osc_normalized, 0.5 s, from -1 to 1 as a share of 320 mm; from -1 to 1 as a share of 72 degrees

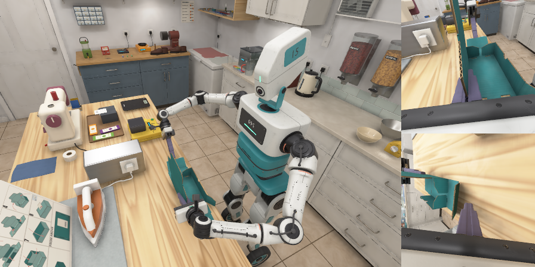R 478 -234 29, -1 74 -67, 1 -67 -74, 0. L 528 71 60, 2 -91 -42, -100 -2 -1, 2. Base. Camera 704 656 874, -33 -73 -59, -92 38 4

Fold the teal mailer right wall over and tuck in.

[-0.003, 0.041, -0.030, 0.056, 0.004, 0.007, 1.00, 0.000, 0.000, 0.000, 0.000, 0.000, 0.000, 1.00, 0.000, 0.000, 0.000]
